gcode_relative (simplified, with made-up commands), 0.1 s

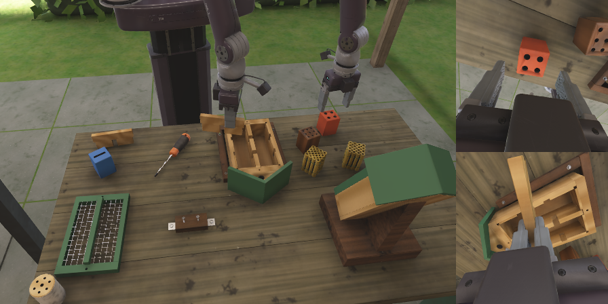R 437 21 161, 0 0 -100, -88 48 0, 12. L 412 381 113, -1 0 -100, -5 -100 0, 78. Base. Camera 1106 -220 763, -66 23 -71, 33 95 0

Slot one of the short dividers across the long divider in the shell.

T1 G91 G1 X12.3 Y19.9 Z-2.3 A0.0 B-0.1 C3.6 S7.0
